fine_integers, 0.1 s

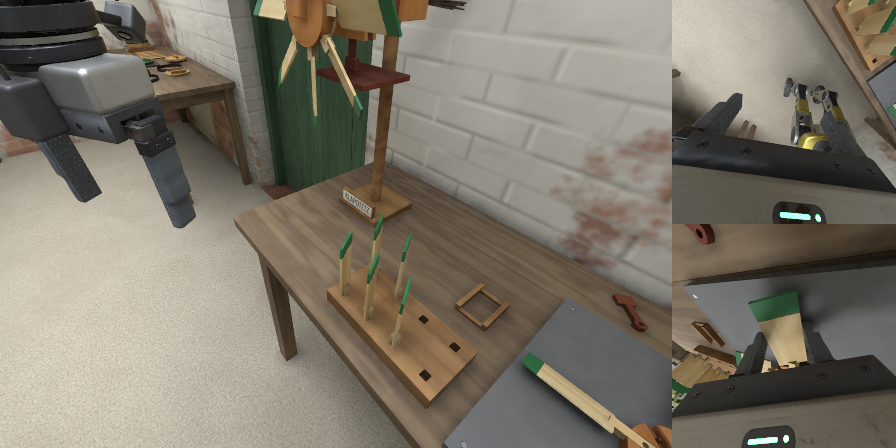R 486 -446 48, 6 49 -87, -47 -75 -46, 50. L 278 293 376, 0 0 -100, 0 -100 0, 110. Base. Camera 120 29 539, 73 26 -63, 34 -94 0
48601,-44589,4787,-25404,6603,920,4987,27751,29348,37634,-31414,16,-9,11000,0,0,0

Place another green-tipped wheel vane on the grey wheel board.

48601,-44590,4938,-25403,6606,919,5987,27749,29351,37634,-31414,15,-8,11000,-1,3,0
